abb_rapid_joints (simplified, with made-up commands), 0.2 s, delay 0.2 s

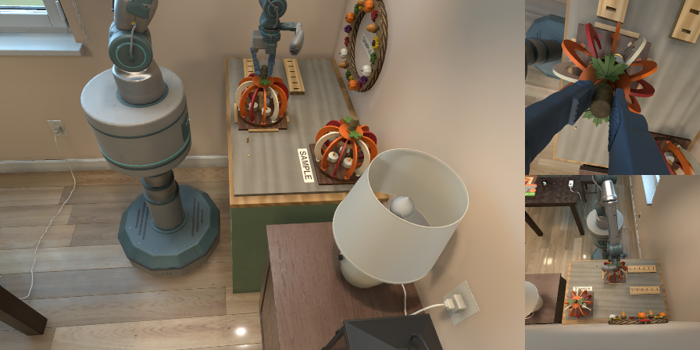R joints -10 20 121 0 38 102, 469 77 1033, 1 0 -100, 100 -4 1, 24. Torso joints 254. Base. Camera 322 -987 1755, 10 63 -77, 99 -8 6
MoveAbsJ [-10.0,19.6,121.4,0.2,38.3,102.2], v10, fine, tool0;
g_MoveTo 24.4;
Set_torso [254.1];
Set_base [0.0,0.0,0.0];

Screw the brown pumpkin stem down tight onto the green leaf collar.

MoveAbsJ [-9.0,19.1,122.1,0.0,38.6,152.3], v30, fine, tool0;
g_MoveTo 0.0;
